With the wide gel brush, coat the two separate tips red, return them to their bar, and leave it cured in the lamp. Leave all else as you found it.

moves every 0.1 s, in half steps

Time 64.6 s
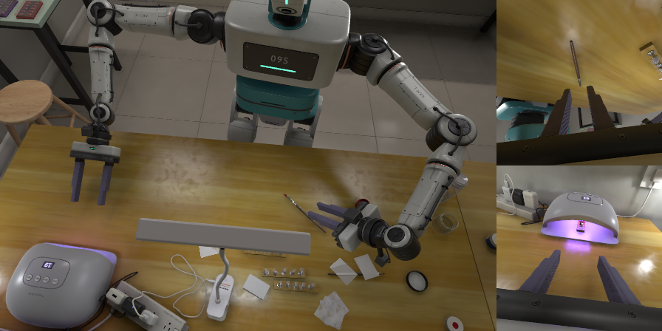C560 R383706333488543410401500513070e391642460 L551702329450568553427500431030e624643355

hold
hold
hold
hold
hold
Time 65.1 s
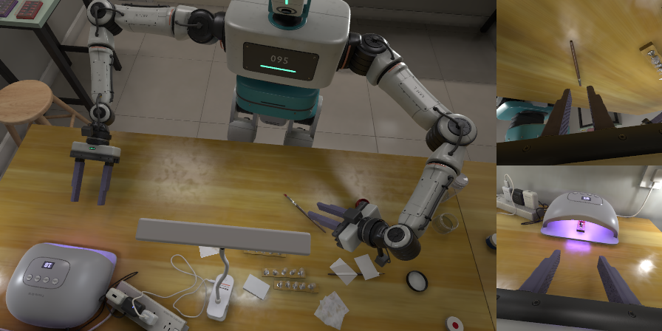C560 R383706333488543410401500513070e391642460 L551702329450568553427500431030e624643355

hold
hold
hold
hold
hold
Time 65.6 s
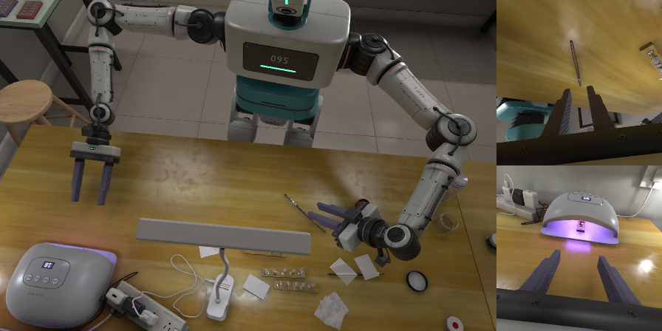C560 R383706333488543410401500513070e391642460 L551702329450568553427500431030e624643355

hold
hold
hold
hold
hold
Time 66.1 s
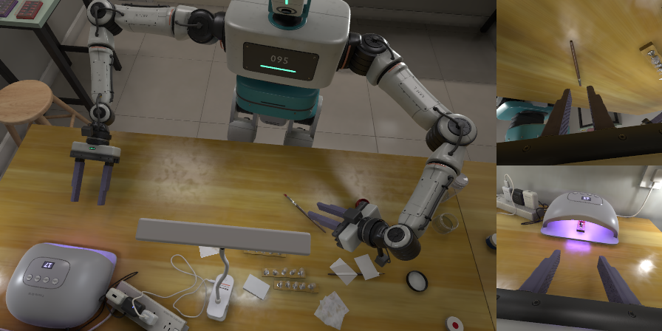C560 R383706333488543410401500513070e391642460 L551702329450568553427500431030e624643355

hold
hold
hold
hold
hold
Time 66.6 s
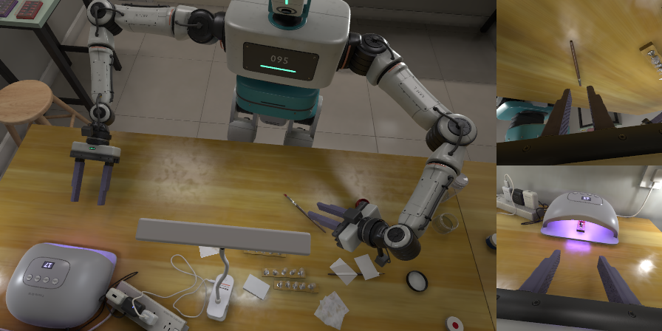C560 R383706333488543410401500513070e391642460 L551702329450568553427500431030e624643355

hold
hold
hold
hold
hold
